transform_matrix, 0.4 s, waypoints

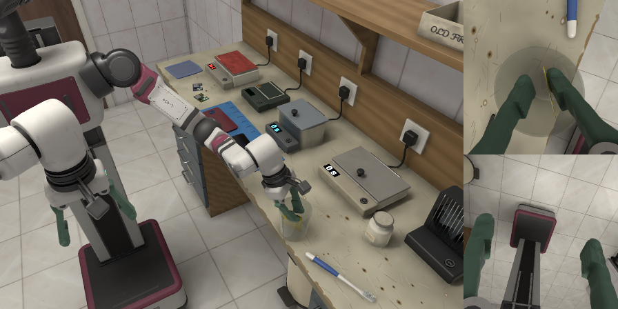R 525 51 326, 0 0 -100, 0 -100 0, 100. L 516 489 81, 33 27 -90, 55 -83 -5, 16. Camera 974 120 808, -68 30 -67, 44 89 -5
right matrix: 1.000 0.000 0.000 0.525 0.000 -1.000 0.000 0.051 0.000 0.000 -1.000 0.326; gripper: 0.100
left matrix: 0.768 0.550 0.329 0.516 0.480 -0.834 0.273 0.489 0.425 -0.052 -0.904 0.081; gripper: 0.016

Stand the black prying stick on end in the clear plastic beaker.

left matrix: 0.770 0.544 0.333 0.516 0.475 -0.837 0.271 0.489 0.427 -0.051 -0.903 0.081; gripper: 0.013
